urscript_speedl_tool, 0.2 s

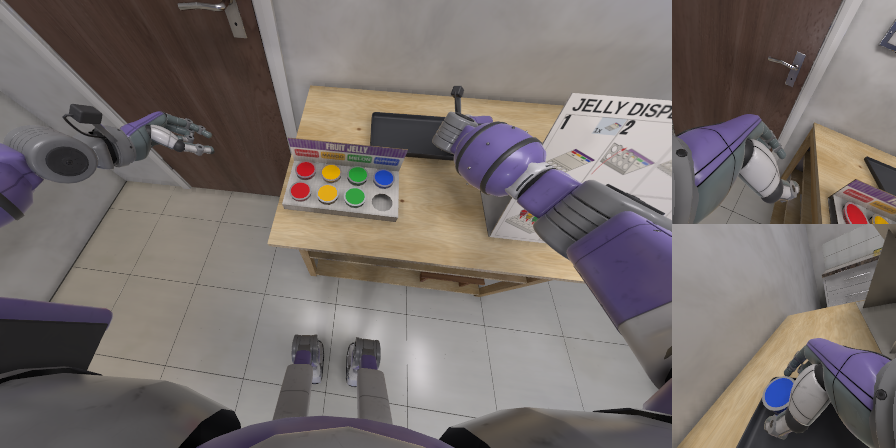R 368 463 545, 3 62 79, 100 0 -4, 43, tips 15 7 124, 15 87 125, 7 44 75, -10 40 66. L -283 363 371, 76 61 22, 34 -8 -94, 22, tips 15 -21 124, 15 -73 125, 7 -43 74, -10 -41 66. Base. Head 3 65. Camera 505, 0 90 43, 100 0 0

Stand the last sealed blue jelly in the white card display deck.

speedl(in_tool([0.000, 0.000, 0.000, 0.00, 0.00, 0.00]), a=5) # right
rq_move(148) # right
set_thumb([0.000, 0.016, 0.000]) # right
set_index([0.000, -0.015, 0.000]) # right
set_middle([0.000, 0.000, 0.000]) # right
set_ring([0.000, 0.000, 0.000]) # right
speedl(in_tool([0.000, 0.000, 0.000, 0.00, 0.00, 0.00]), a=5) # left
rq_move(195) # left
set_thumb([0.000, 0.000, 0.000]) # left
set_index([0.000, 0.000, 0.000]) # left
set_middle([0.000, 0.000, 0.000]) # left
set_ring([0.000, 0.000, 0.000]) # left
set_base([0.000, 0.000, 0.00])
set_head([0.00, 0.00])
